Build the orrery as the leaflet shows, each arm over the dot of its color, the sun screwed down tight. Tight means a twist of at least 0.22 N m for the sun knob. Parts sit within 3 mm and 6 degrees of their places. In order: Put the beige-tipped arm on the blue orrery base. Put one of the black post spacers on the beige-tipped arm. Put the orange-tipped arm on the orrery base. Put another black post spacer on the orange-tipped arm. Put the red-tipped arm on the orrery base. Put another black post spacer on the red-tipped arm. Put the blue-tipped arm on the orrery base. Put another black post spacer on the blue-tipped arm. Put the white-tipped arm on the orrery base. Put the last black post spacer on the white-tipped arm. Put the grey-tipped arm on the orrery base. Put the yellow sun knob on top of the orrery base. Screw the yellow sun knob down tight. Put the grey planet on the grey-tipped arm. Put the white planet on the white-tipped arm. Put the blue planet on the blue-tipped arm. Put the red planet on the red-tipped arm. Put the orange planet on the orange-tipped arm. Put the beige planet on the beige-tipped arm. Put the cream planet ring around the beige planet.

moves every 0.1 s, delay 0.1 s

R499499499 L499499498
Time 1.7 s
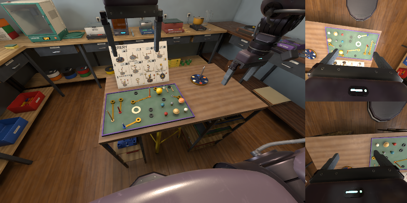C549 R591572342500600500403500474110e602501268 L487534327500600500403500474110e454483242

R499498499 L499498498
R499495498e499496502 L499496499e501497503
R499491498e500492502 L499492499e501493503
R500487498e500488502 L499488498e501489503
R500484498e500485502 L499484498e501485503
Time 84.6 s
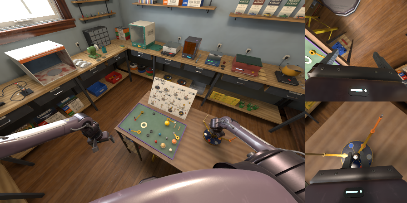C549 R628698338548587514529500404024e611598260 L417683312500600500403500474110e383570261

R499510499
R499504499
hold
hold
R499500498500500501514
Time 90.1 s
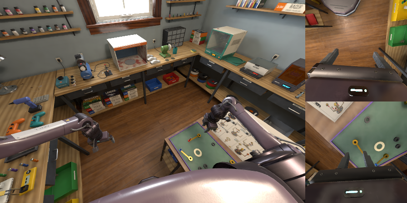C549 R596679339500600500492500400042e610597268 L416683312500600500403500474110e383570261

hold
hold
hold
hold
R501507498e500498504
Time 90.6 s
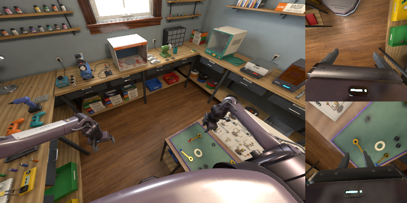C549 R597679339500600500492500400042e610597267 L417683312500600500403500474110e383570261

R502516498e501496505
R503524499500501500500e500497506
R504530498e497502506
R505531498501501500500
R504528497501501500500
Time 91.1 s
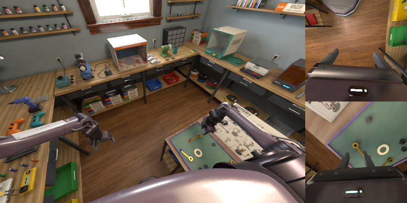C549 R599693338500600500491499400042e610597269 L417683312500600500403500474110e384570261

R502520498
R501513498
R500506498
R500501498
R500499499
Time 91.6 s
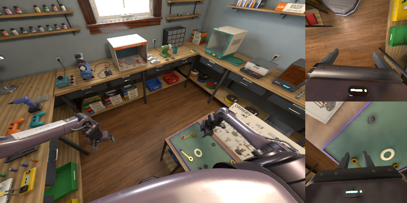C549 R600700338500600500491500400042e608599270 L417683312500600500403500474110e384570261

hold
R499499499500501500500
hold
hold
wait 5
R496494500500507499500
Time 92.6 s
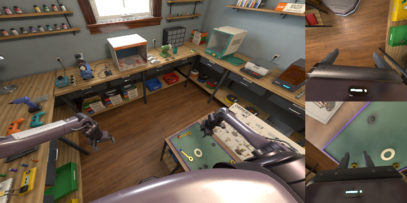C549 R600700338499600500490500401042e608599270 L417683312500600500403500474110e383570261

R491489501500514499500
R485489502500522500500
R480491504500528500500
R477492505500531500500
R477493505500532500500
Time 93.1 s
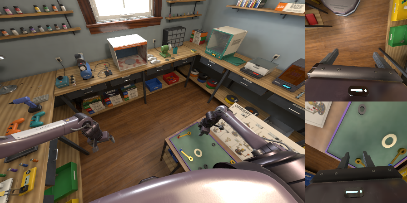C549 R591695340500600500448500414042e604603270 L417683312500600500403500474110e384570261

R477495506500533500500
R477498506500533500500
R479504504500530500500
R482509503500526500500
R489512501500519500500
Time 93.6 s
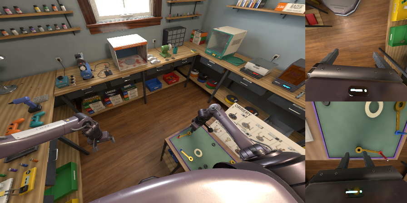C549 R581696343500600500412500453042e596610271 L417683312500600500403500474110e384570261

R495511500500511500500
R498506500500505500500
hold
hold
hold
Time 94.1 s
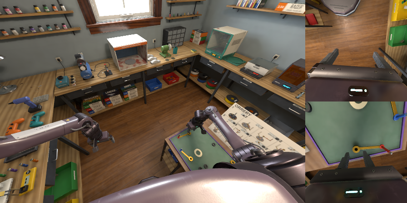C549 R579700344500600500406500467042e593612272 L417683312500600500403500474110e384570261

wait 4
R500510498
R500520498501499500500
R499523499501498500500
R499520499
R500515499500499500500
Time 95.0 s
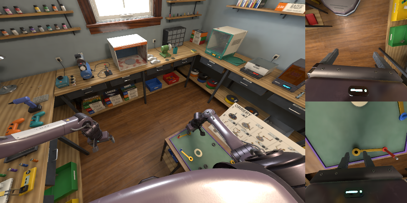C549 R579709344500600500406500465042e591613273 L417683312500600500403500474110e384570261

R500510499
hold
hold
hold
R500500499500500500460
R500500499500500500460
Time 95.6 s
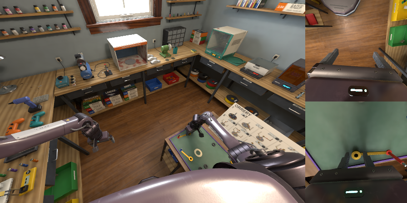C549 R579712344500600500406500465042e590613274 L417683312500600500403500474110e384570261

R500500499500500499460
R500500499500500499460
hold
hold
hold
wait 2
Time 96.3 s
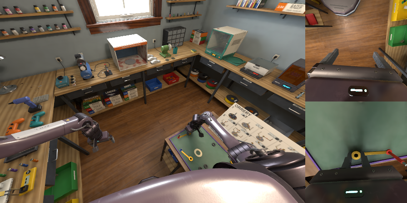C549 R579712344500600500406500465027e590613274 L417683312500600500403500474110e384570261

hold
R500488498
R503476496500498500500
R514469488500488500500
R525467479500479500500
R532467474500473501500
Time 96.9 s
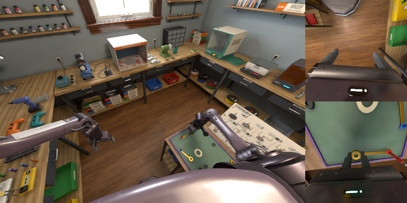C549 R586698338500600500417501445027e600609268 L417683312500600500403500474110e384570261

R535468471500469501500e533474479
R536469471500467500500
R536470471500467500500
R536471470499466500500
R535471470499466500500e524460479
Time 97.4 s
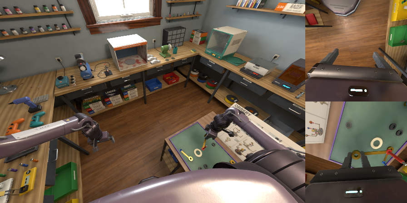C549 R604683324500600500460500408027e618589255 L416683312500600500403500474110e383570261

R535471471500467500500e517467475
R535473469500469500500
R535477470500472500500
R533483472500477500500
R524495479499485499500
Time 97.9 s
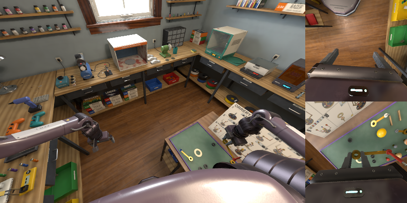C549 R623670309499600500515501401027e623577239 L416683312500600500403500474110e383570262

R514504487500493499500
R507505495
hold
R499499498
hold
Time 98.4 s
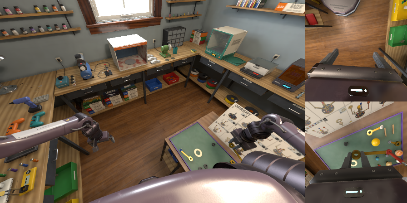C549 R627672306500600500521500402027e623577236 L416683312500600500403500474110e383570261

B499500499
B491497490
B476492474
B464489461
B459488457
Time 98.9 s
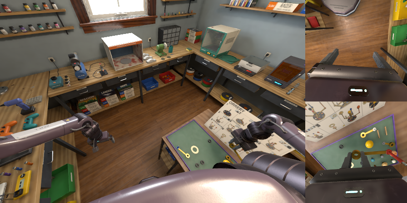C549 R628671304501600500521500402027e625576232 L418684310501600500403501474110e385569258

B465489463
B479493477
B490496488
B486493484
B474487470
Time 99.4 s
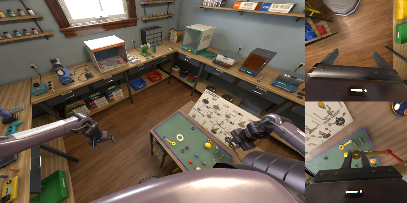C549 R628671305501600500521499402027e624576237 L417685311501600499403501474110e385570259

B465483460
B464482460
B472485470
B487493486
hold
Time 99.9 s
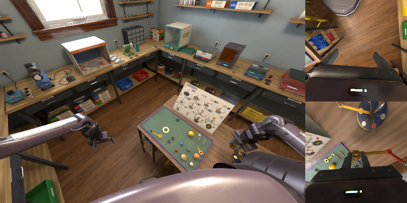C548 R625673307498600502521502402027e617577241 L414681314499600501403499474110e378570266

hold
hold
hold
hold
hold
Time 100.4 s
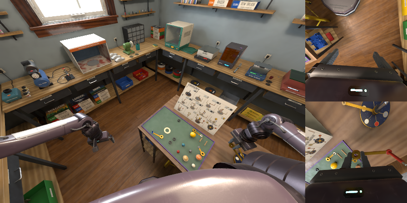C549 R628671305500600500521500402027e624577235 L417683311500600500403500474110e384570260

hold
hold
hold
R506494495500502500500
R519491487500505500500
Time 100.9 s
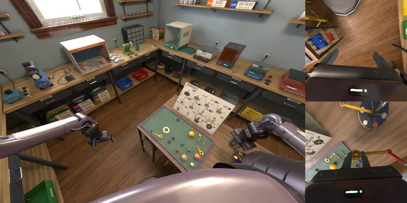C549 R629671305500600500520500402027e623577235 L416684312500600500403500474110e384570261

R532493481500508500500
R540497478500509500500
R543500477500511500500 L500499499
R543502478500512500500e497508498
R539507480500511500500e497510501
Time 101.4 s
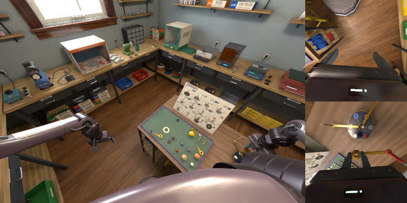C549 R652670294499600501499501400027e621578231 L416683313500600500403500474110e383570262

R533513482500509499500
R522515488500506499500
R510513494
R503507497
R500502498
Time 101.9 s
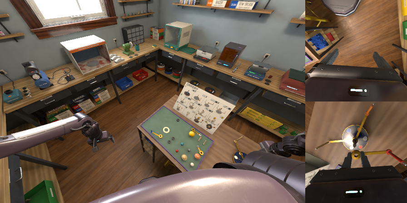C549 R660677289500600501492500400027e621580233 L416683312500600500403500474110e383570262

hold
hold
hold
hold
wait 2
R505501500
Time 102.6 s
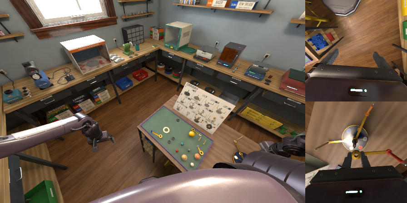C549 R660677289500600501492501400027e621580233 L416683312500600500403500474110e383570262

R511503501499500500500
R511505501
R507505501
R503502499
hold
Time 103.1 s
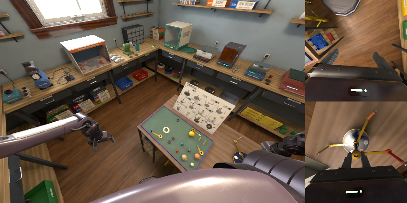C549 R665680290500600500492500400027e621580238 L416683312500600500403500474110e383570261

R499499498
hold
hold
hold
R500504499
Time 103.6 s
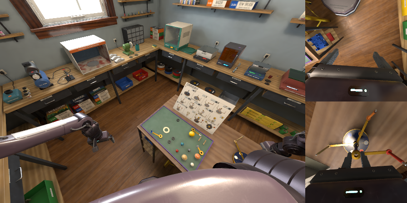C549 R665680290500600500492500400027e622580239 L416683312500600500403500474110e383570261

R499509498
R499510499
R499508499
R499510499
R499514499
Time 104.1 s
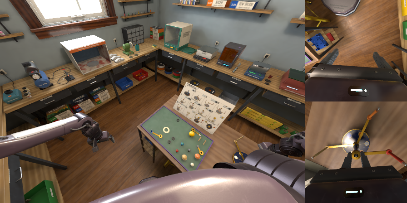C549 R665686290500600499492499400027e621582241 L416683312500600500403500474110e383570262

R499518499
R499521499
R499522499
R499521499
R499516499
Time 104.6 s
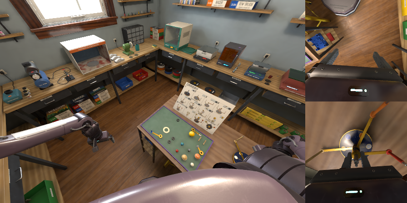C549 R665699290500600499492499400027e618588248 L416683312500600500403500474110e383570261

R499510499
R499504499
hold
hold
hold
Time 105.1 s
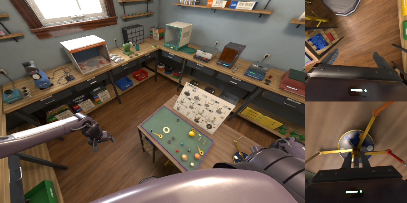C549 R665700290500600500492500400027e618590250 L417683312500600500403500474110e384570262

R499493499
R499485499
R499476499
R499469499
R499466499
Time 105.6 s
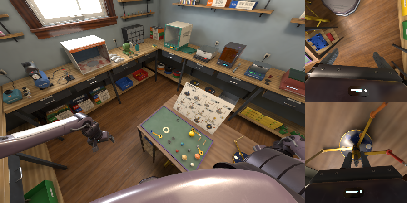C549 R665691290500600500492500400027e620584244 L416683312500600500403500474110e383570261

R499467499e504487487
R499473499
R500480499
R499489499500506500500
R498495500500513500500
